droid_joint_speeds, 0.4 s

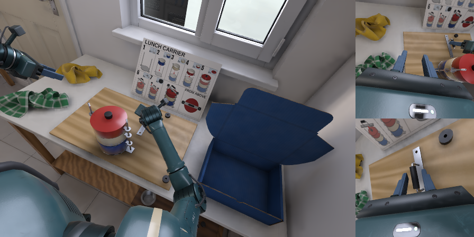R joints 35 16 -38 94 -159 73 58, 586 -77 793, 62 23 -75, -15 -90 -40, 36. L joints 118 68 -115 114 -96 44 22, 532 251 983, 62 -33 -71, -47 -88 0, 40. Torso joints 315. Base. Camera 74 -215 1387, 67 -1 -74, 15 -98 14

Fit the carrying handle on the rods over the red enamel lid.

[0.00, 0.00, 0.00, 0.00, 0.00, 0.00, 0.00, 1.00, 0.00, 0.00, 0.00, 0.00, 0.00, 0.00, 0.00, 0.64, 0.000, 0.000, 0.000, 0.000]
